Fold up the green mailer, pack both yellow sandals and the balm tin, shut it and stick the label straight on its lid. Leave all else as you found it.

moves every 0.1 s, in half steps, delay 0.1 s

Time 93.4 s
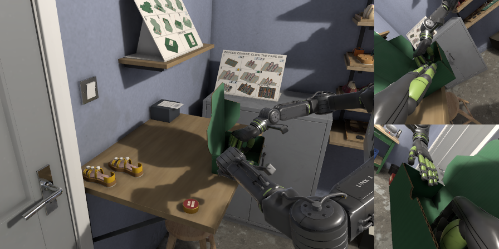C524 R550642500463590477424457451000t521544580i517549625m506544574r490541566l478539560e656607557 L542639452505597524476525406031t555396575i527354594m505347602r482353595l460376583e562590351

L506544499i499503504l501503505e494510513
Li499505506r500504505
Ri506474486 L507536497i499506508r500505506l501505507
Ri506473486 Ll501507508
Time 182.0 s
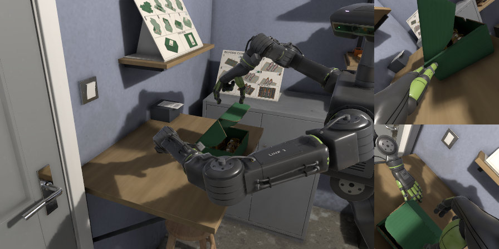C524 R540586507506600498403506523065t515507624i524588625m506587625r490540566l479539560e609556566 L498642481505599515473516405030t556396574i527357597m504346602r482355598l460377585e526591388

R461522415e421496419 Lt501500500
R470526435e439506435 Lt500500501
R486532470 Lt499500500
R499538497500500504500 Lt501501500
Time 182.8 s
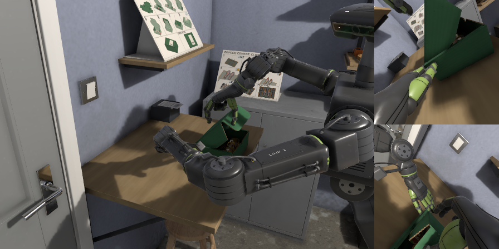C524 R531600491495600502403495524069t516504624i524587625m506587625r490540566l479539560e595558554 L498641481505599515473516405030t556396574i527357597m504346602r482355598l460377585e526591388

R505528503508500533500t499504500 Lt500499500
R504524505508500533500t499505500
R502522504509500531500t499506501
R504522505509500531500t499507501e487520490
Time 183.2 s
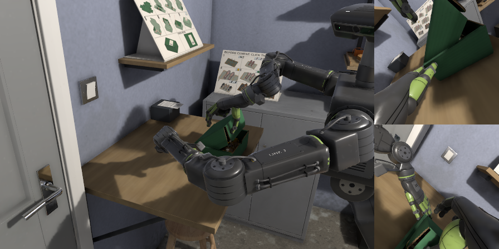C524 R531606491472596507407471523070t515502624i524587625m506587625r490540566l479539560e596563556 L498641481505599515473516405029t556396574i526357597m504346602r482355598l460377585e526591388

R504522505508500533500t499508501 Li501500500
R504516505505500526500t499509500 Li502500499
R502510504503502514500t499509500 Li503500499
Rt500508500
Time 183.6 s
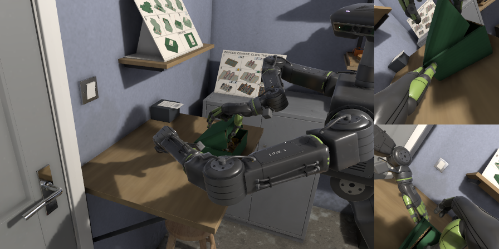C524 R531609492454588511414453521067t515505624i524587625m506587625r490540566l479539560e596567556 L498641481505599515473516405029t556396574i525357597m504346602r482355598l460377585e526590388

Rt500507500 Li504500500
Li504501501
Rr501500500
Li504500501
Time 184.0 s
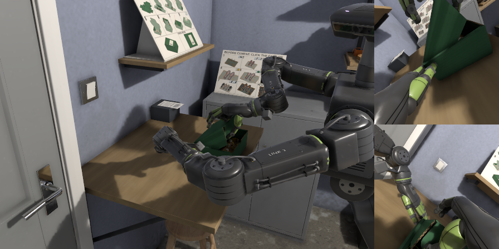C524 R531609492454588511415452522064t515508624i524587625m506587625r490540566l479539560e595567556 L498642481505599515474516405028t556396574i526358598m504346602r482355598l460377585e526591388

Rt500504501
R505508503498500492500t501503501 Li504499500
R511522505495498478500 Li504499499
R513534506494498468500t500502500 Li504499498
R508538502491498464500t499501500e492506490 Li503500500
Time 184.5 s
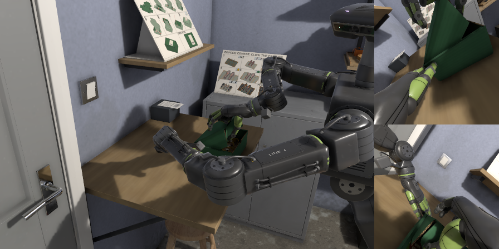C524 R532612492463593509410462522063t516509625i524587625m506587625r491541566l479539560e596568557 L498641481505599515474516405030t556396574i527355596m504346602r482355598l460377585e526590388

R511534497491500469500r499499500
R520530491493500477500t498500500 Li502500499
R521526492498500485500
R514514497i500498500m501497500r500500499
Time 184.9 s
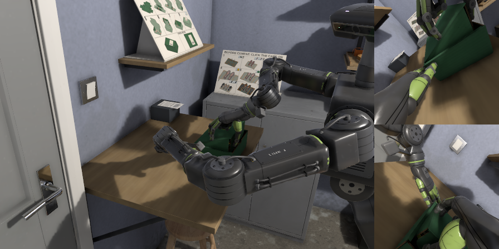C524 R535619491482598504404482523069t516505625i524589625m506590625r490540566l479539560e596569557 L498641481505599515473516405029t556396574i528356597m504346602r482355598l460377585e526591388

Rt500509500i500494500m501493500r500501498l500500498 Li502500499
Rt500511500r500500497 Li502498497
Rt500512500i500493501m500492500r500500497l501500497
R506504499497500493500t500509500i500496501m500494500l501500499 Li501498496
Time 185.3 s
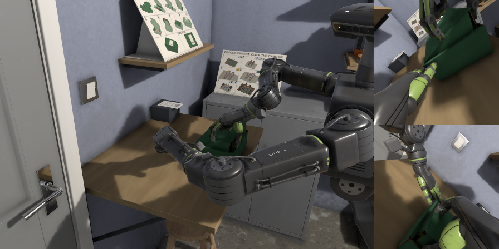C524 R536620490483598504404482523069t516505625i524588625m506590625r490540564l478539558e596569556 L498641481505599515473516405029t556396574i527358599m504346602r482355598l460377585e526591388

R508502498496500488500t499498501i500504502m500503501r500500501l501500500 Li501498495
R510500499497498486500t499486500i500513500m500513501l500500502
R510498499497498486500t500484499i500516499m500515500r500500502 Li501498495
R510500499499500490500t500485497i500514497m500514499r500500502l500500502 Li501498495
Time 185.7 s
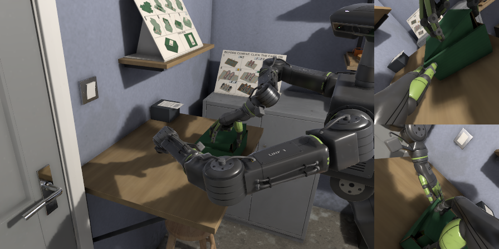C524 R537620490490599502403489523083t515498625i524596627m506597626r490540564l479539558e596569556 L498642481505599515473516405029t556396574i527357596m504346602r482355598l460377585e526591388

R510502499m500506499 Li501496493
R512508500i500502499 Li500500499
R513512498 Li500497497
R513516498 Li499502506
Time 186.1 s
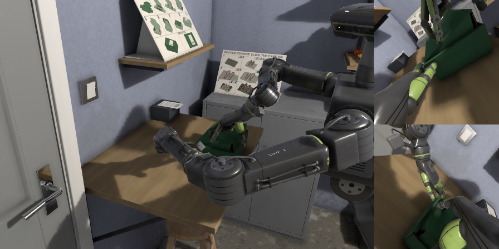C524 R538620490492600502403492523096t515488623i524605624m506608625r490540566l479539560e595569556 L498641481505599515473516405030t556396574i528354591m504346602r482355598l460377585e526591388

R514522497 Li499502506
R515524498m500497501
R514524499
R513522498m500495501e491510492
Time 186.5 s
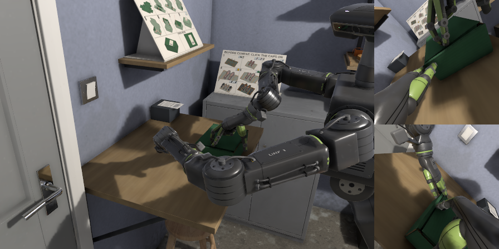C524 R540624489492600502403491523096t515488623i524604625m506610624r490540566l479539560e595571556 L498641481505599515473516405030t556396574i527356596m504346602r482355598l460377585e526591388

R510520499e488508485
R508520498i500504498m500493502 Li500500499
R507518500m501491503 Li500501501
Rm501490503 Li500501500
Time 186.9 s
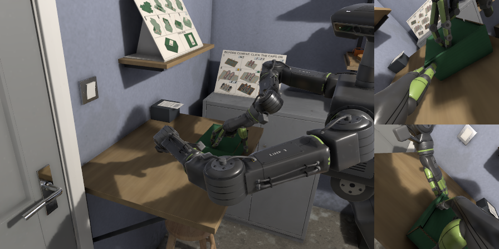C524 R540625489489599503403489523096t515488623i523604625m506611624r490540566l479539560e595572556 L498641481504599515473516405029t556396574i527356597m504346602r482355598l460377585e526591388

R506518501i501504498m501489503
Rm501488503
Ri501505498m501488503 Li500499499
Rm501487503
Rm501486504
Ri501505498
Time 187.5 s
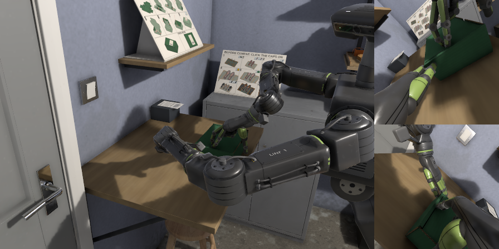C524 R540625489488599503404488523096t515488623i524605625m506610624r490540566l479539560e595572556 L498641481505599515473516405029t556396574i527356596m504346602r482355598l460377585e526591388

Rm501485504
Ri500502499
Ri499500500m501485503
Rm501484503
Ri500501500
Rm501483502
R510506499 L493478500
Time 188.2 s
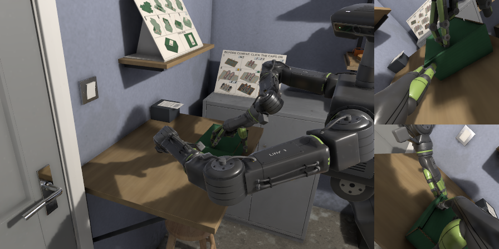C524 R540625489488599503404488524096t515488623i523605624m506609625r490540566l479539560e595572556 L498641481505599515473516405029t556396574i527356596m504346602r482355598l460377585e526591388

R510484499 L477446500500498500500
R509464501m500484502 L481422488e493466503
R506450501m499499501 L501416468
R516458517500494504500m499511499 L523424451502496501500
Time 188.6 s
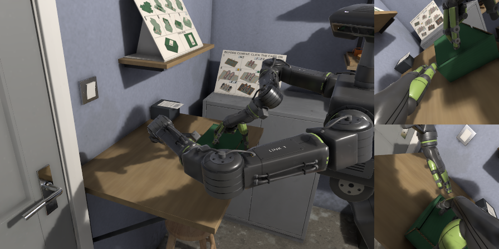C524 R541620489492600502403492523096t515488623i524606624m507592627r490540566l479539560e595569556 L494630479505599515473516405029t556396574i527356596m504346602r482355598l460377585e525586388

R531476540501484517500m499513498e543494541 L542440443502492501500
R544490558501478524500m500510498e570506562 L557458441503488499500
R547494564502476527500 L568472443506484499500
R536496548502482520500 L574480440507482497500
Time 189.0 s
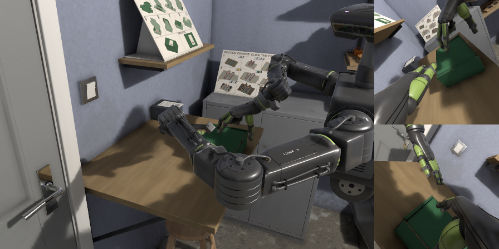C524 R547615498479598502403479511096t515487623i524606624m506605625r490540566l479539560e606567566 L503618466503598518480518404029t556396574i527356596m504346602r482355598l460377585e530580373

R518498520502492508500 L575480438507484497500
L555484452506488499500
L525496478
hold
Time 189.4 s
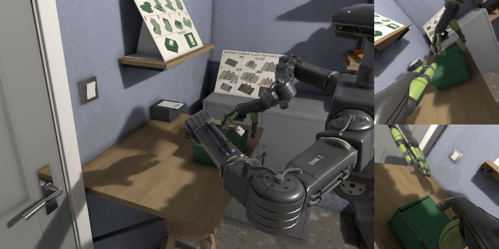C524 R550614502472596502404472505096t515488623i524606624m507606625r490540566l479539560e617569573 L516614455501597523491523403029t556396574i527356596m504346602r482355598l460377585e542578355

hold
hold
hold
hold
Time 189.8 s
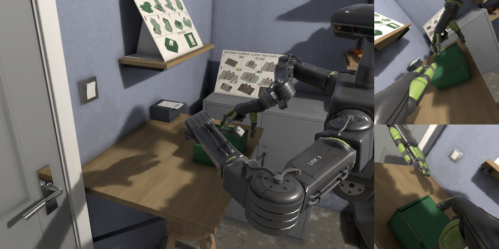C524 R549614502473596502404473505096t515488623i524606624m507606625r490540566l479539560e617569573 L516615456502597522491523403029t556396574i527356596m504346602r482355598l460377585e543578354

R504498498 L506498499
hold
R504500500
hold
hold
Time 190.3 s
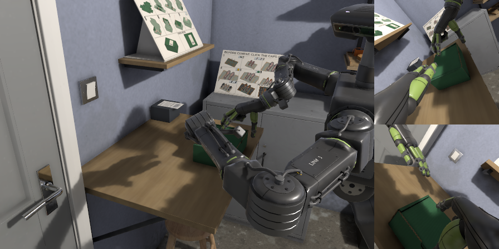C524 R549614502473596502404472505096t515488623i524606624m507606625r490540566l479539560e617569573 L516615455502597523491523403029t556396574i527356596m504346602r482355598l460377585e543578354

hold
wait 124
R484498537501504510500t500514502i500489501m500492500
R467496573503508518500t500518502i500486501m500488500
R462498589505510522500i500487500m500488500e538516519
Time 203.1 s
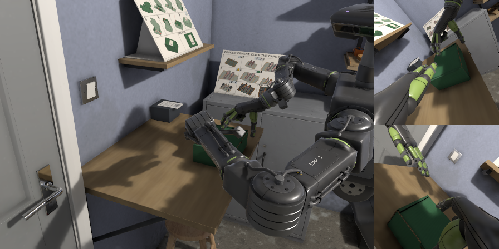C524 R548614504470595502405470506096t515490623i524603625m507605625r490540566l479539560e619570574 L516615455502597523491523403029t556396574i527356596m504346602r482355598l460377585e543578354

R462496589505508522500t500512500i500489500m500488500
R459496585505508522500t500512500i500488500m500488500
R460496584504508521500t500513500i500487500m500488500
R460496584504510521500t500512500i500488500m500488500e512518503 Le497506505
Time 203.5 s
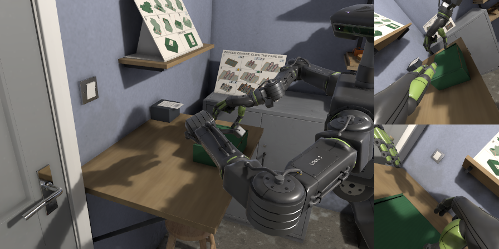C524 R538613524456589508411455511063t515509625i524586626m506588625r490540566l479539560e631574579 L517615456502597523491523403029t556396574i527356596m504346602r482355598l460377585e543578354

R459496585505510522500t500510500i500488500m500488500e503518499
R459498585505510522500t500509500i500489500m500488500e498522499 Le495496504
R461502586505508522500t500508500i500495500m500489500e497528498
R462510585504508524500t500503500i500496500m500495500e487530494
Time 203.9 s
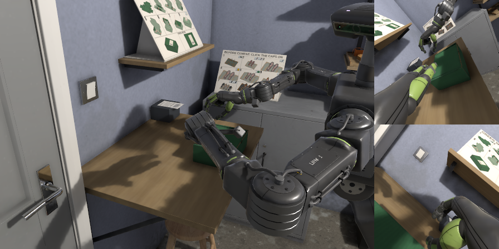C524 R528612542444581515420442515035t515522625i524570626m506573625r490540566l479539560e637578581 L516615455502597523491523403029t556396574i527356596m504346602r482355598l460377585e543578354

R460522584505510522500t500502499e479540492
R461530582504510521500t501508498i500493499m500496499r500501498l500500498e474548489
R460528581504510524500t500504499i500498499m500498499r500501500l501500500e469550486
R460528581505510522500t501508499i500497499m500495499r500501498l500500498
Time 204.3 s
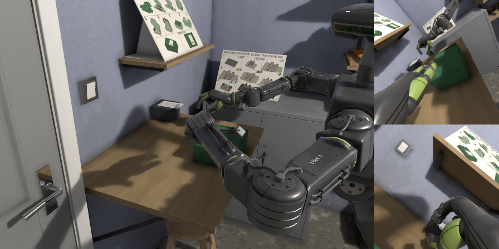C524 R518615561433571522431430517024t515528624i524566625m506568625r490540566l479539559e638586580 L516615455502597523491523403029t556396574i527356596m504346602r482355598l460377585e543578354

R461528582505508522500t499496501i500503500m500501500r500500501l500500501
R461526582504508524500i500502501m500501501
R461528582505510522500t499495501e445556467
R461528582505510522500e435550460
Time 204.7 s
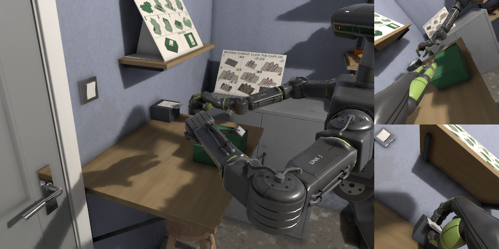C524 R509621579424558528445419518021t515529624i524565625m506566625r490540565l478539559e635597577 L516615455502597523491523403029t556396574i527356596m504346602r482355598l460377585e543578354

R463524576505510522500e428544456
R479516546503506514500
hold
R506496501
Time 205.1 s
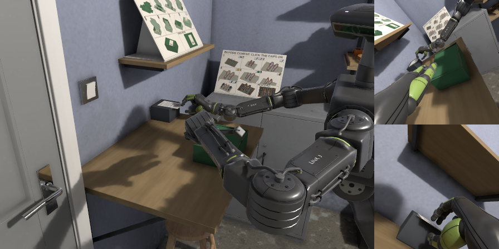C524 R500626594419547535456412519023t515528624i524566626m506566626r490540566l478539560e626605571 L516615455502597522491523403029t556396574i527356596m504346602r482355598l460377585e543578354

hold
R499500502
R476500513
R452498520
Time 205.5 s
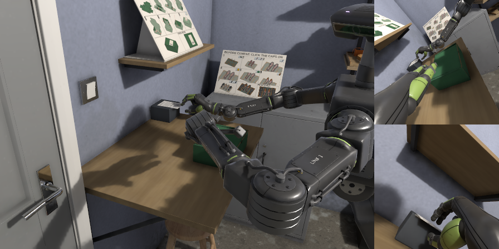C524 R500626594419547535457412519023t515528624i524566626m506566626r490540566l478539560e626605571 L517615455502597523491523403029t556396574i527356596m504346602r482355598l460377585e543578354

R455496517
R472496511
R491496506
hold
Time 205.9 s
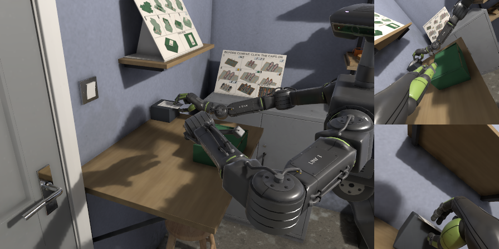C524 R491626598419547535457412519023t515528624i524566626m506566626r490540566l478539560e615605566 L516615455502597523491523403029t556396574i527356596m504346602r482355598l460377585e543578354

hold
hold
hold
hold
R504500498
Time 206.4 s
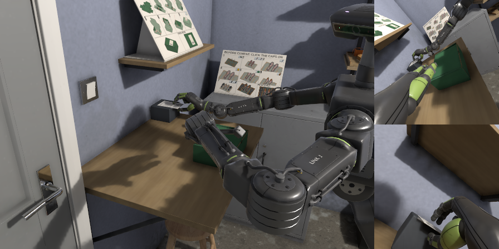C524 R490626598419547535457412519023t515528624i524566626m506566626r490540566l478539560e614604565 L516615455502597523491523403029t556396574i527356596m504346602r482355598l460377585e543578354

R504500498
hold
hold
Rt500506500i500494500m500494500
hold
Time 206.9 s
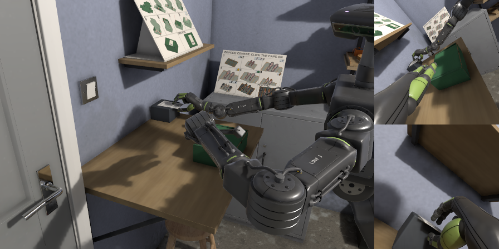C524 R490626598419547535457412519023t515528624i524566626m506566626r490540566l478539560e614605565 L516615455502597523491523403029t556396574i527356596m504346602r482355598l460377585e543578354

Ri500494500m500494500
Rt500505500i500494500m500494500
Rt500504500i500494500m500494500
Rt500504500i500494500m500494500
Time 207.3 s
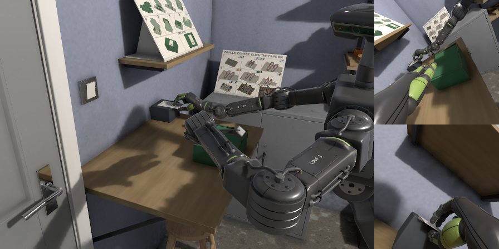C524 R490626598419547535457412519011t515534624i524559626m506559626r490540566l478539560e614605565 L516615455502597523491523403029t556396574i527356596m504346602r482355598l460377585e543578354

Rt500504500i500494500m500494500
Rt500505500i500499499m500499499
R512500496t500505500
R521500492t500502499i499495498m499496498
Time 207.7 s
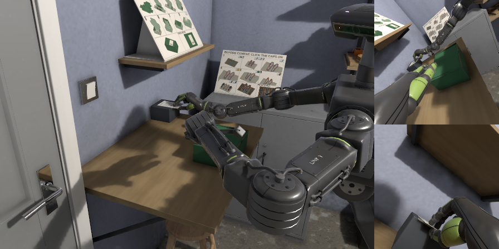C524 R490625598419547535457412519002t515537625i524555627m507555627r490540566l478539560e614604565 L517615455502597523491523403029t556396574i527356596m504346602r482355598l460377585e543578354

R529498487t501510496i498489497m499490496r500500499l501500499
R533494488t503520491i496484495m499484493r500500497l501500497
R543488484t504528486i495482493m499483491
R557482476i496484493m498485492r500500497e537494520
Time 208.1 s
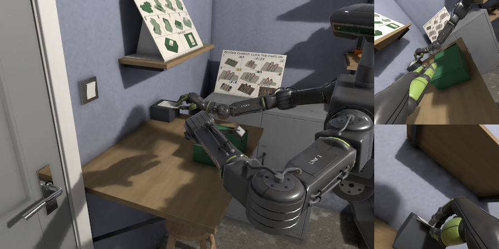C524 R494625596419547535457412519000t515540624i524552626m507553625r490540565l479539559e619605568 L516615455502597523491523403029t556396574i527356596m504346602r482355598l460377585e543578354

R564464476t503523488r500500497l501500498
R555448480l501501498
R546442482t503516492i494492496r500500497l501501498
R544440482r500500497l500500498
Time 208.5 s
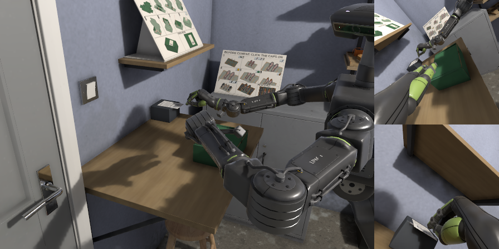C524 R506618592419547535457412519000t516550620i526546624m504545622r490540561l479540556e632602574 L517615455502597523491523403029t556396574i527356596m504346602r482355598l460377585e543577354

R535452489i495491496l500500498
R519478495i497488495r500501497l500500498
Rt504513494i498489495m501494497r500501497l500501498
Rt501504497i499494497m501498499l500501498
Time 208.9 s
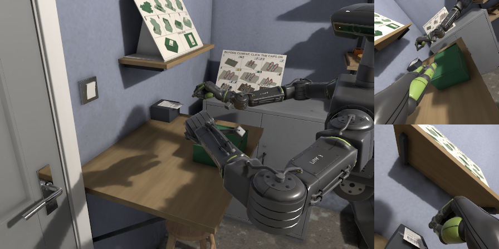C524 R512608589419547535457412519000t515551620i523548625m504546622r490540558l479540553e639598578 L517615455502597523491523403029t556396574i527356596m504346602r482355598l460377585e543577354

Rt500496500i501498500m501501502r500501497l500501498
Rt498491502i501502501m500504503r500501498
Rt498491502i501502501r499502501l500501500
R505498503t497492501r499501503l500500502
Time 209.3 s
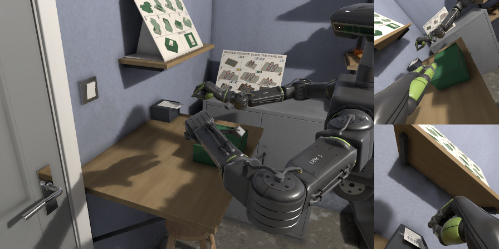C524 R512609589419547535457412519000t516549620i525549625m505546623r490542555l478541551e639598578 L516615455502597523491523403029t556396574i527356596m504346602r482355598l460377585e543577354

R505498503i501501500m499504502r500500504l501499503
Rr500499503l501499503
Rm499505503r500499502
hold
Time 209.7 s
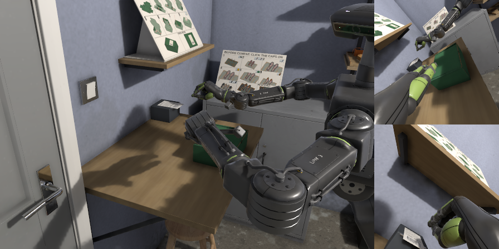C524 R512608589419547535457412519000t516547619i526551626m505545623r490542559l479541553e639598578 L516615455502597523491523403029t556396574i527356596m504346602r482355598l460377585e543577354

R501506503t497494501m499506503r500500501e471500494
R483534513t497491502i500504501m500508502r500500502l500500502e454516483
R461566521t497486502i500511502m499512502r500500503e430538469
R448580527t499485502i500513501m500516501r500501503e418546457
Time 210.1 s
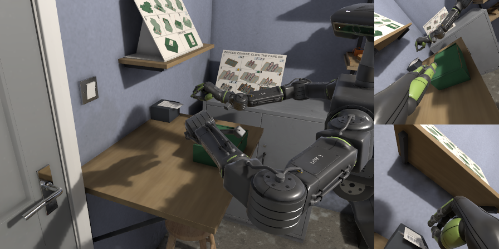C524 R510611590419546535457411518000t514541620i526552626m504551626r490541560l479541554e637598577 L517615455502597523491523403029t556396574i527356596m504346602r482355598l460377585e543577354

R443572528i500514501m501513500r500500502l500500502e409540449
R448542524t501494501i499508499r500500502e410520452
R455514519t501498501m502502499l500500502
R466496517t502500501i498500499r500500502
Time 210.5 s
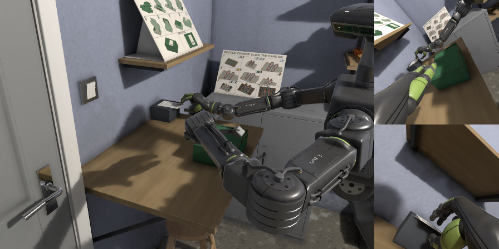C524 R497626596419547535457412519025t512526622i526567627m505567626r490542564l478540557e623606569 L516615456502597523491523403029t556396574i527356596m504346602r482355598l460377585e543577354

R476496513r500499501
Rr500499501l500499501
R502496501r500499501
Rt501501501i500499499
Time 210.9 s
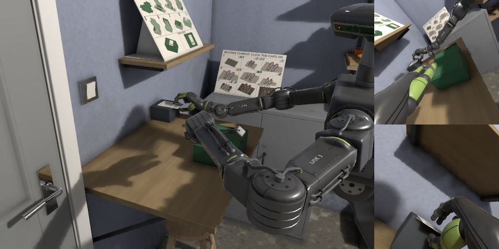C524 R491625599419547535457412519025t514526623i524567626m506567626r490541565l478540558e615605565 L516615455502597523491523403029t556396574i527356596m504346602r482355598l460377585e543577354

Rl501499501
R506498499t501503501i500493500m501495500
R503500499t500504500i500495500
Rt500505500i500494500m500494500
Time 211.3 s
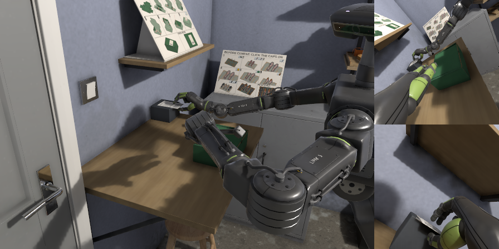C524 R491625599419547535457412519021t515528624i524563626m506565626r490540566l479539560e615605565 L516615455502597523491523403029t556396574i527356596m504346602r482355598l460377585e543577354

Rt500505500i500493500m500494500
R506498499t500504500m500494500
Rt500504500i499494500m500494500
Rt500505500i499493499m500494499
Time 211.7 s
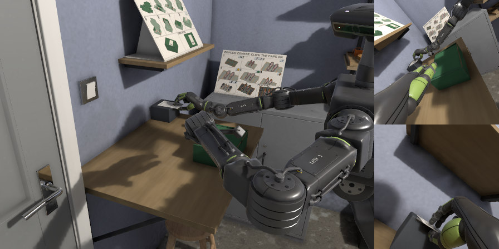C524 R490625599419547535457412519008t515533624i524556626m507557626r490540566l479539560e614605565 L516615455502597523491523403029t556396574i527356596m504346602r482355598l460377585e543577354

Rt500505500m500494499
Rt500505500i500498500m500496500
Rt500506500m499500500
Rt501510496i498493497m499495497r500500499l500500499 L503500502
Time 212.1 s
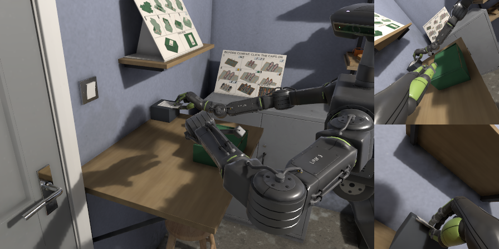C524 R491625599419547535457412519001t515537625i524553626m507553626r490540566l479539560e614604565 L517615455502597523491523403029t556396574i527356596m504346602r482355598l460377585e543577354

Rt502520491i497487494m499489493r500500497l500500497
Rt504527486i495482492m499484491l501500497
Rr500500497
R508502498500498500500i494484493r500500497l501501497
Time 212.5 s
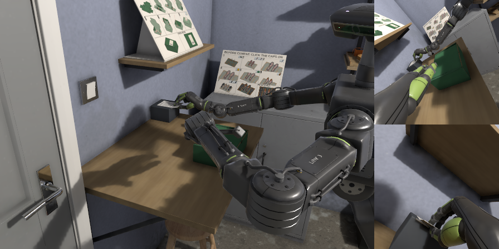C524 R490625599419547535457412519000t515540624i527551625m506552625r490540563l479539557e614604565 L516615455502597523491523403029t556396574i527356596m504346602r482355598l460377585e543577354

hold
Rm500487493r500500497
Rr500500497l500500498
hold
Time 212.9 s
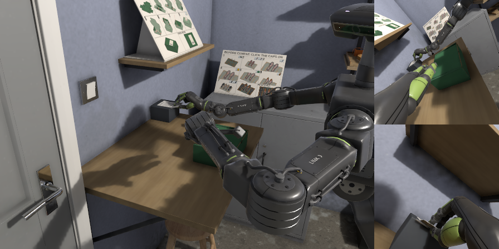C524 R490625599418546535458411518000t514540623i525551626m503552625r490540560l479540554e614604565 L516615455502597523491523403029t556396574i527356596m504346602r482355598l460377585e543577354

R514504497i494484492m502486491r500501497l500500498
R518502494
R521502492
R525500490i493483492m499487493r499501499l500501499
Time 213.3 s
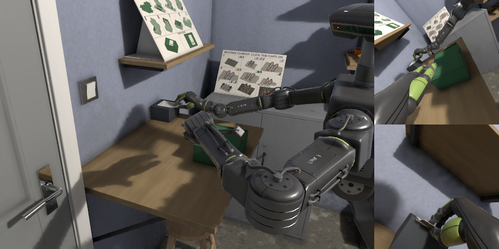C524 R490625599418546535458411518000t515541623i526551626m506552625r490541557l479540552e615604565 L516615456502597522491523403029t556396574i527356596m504346602r482355598l460377585e543577354

R529500487
R533498485
R533498485i494486494m497488493r500501499l500501499
R527500491
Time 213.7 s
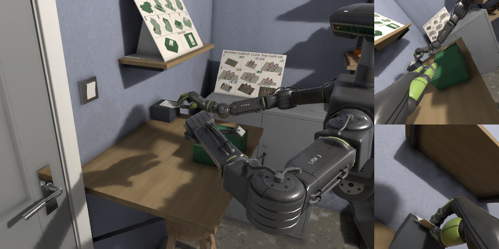C524 R495624597418546535458411518000t516541623i526551626m509552625r490542557l478541552e619605568 L517615455502597523491523403029t556396574i527356596m504346602r482355598l460377585e543577354

R514502497i494485493m496486492r500501499
Rt503521490i496483492m495484490
hold
Ri502481491m499486491r500501500
